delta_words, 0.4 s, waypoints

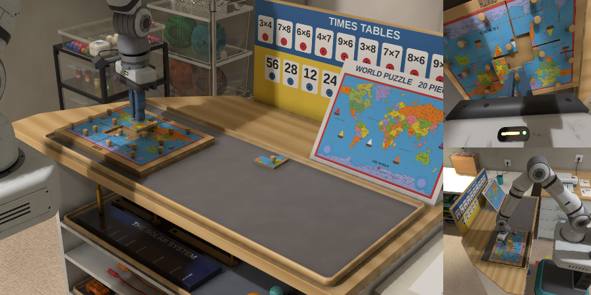R -200 605 1420, 0 100 0, -60 0 80, 10. Base. Camera 667, 0 44 90, 100 0 0

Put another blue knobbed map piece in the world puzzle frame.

R down 15 cw 1 close 4 B500500500
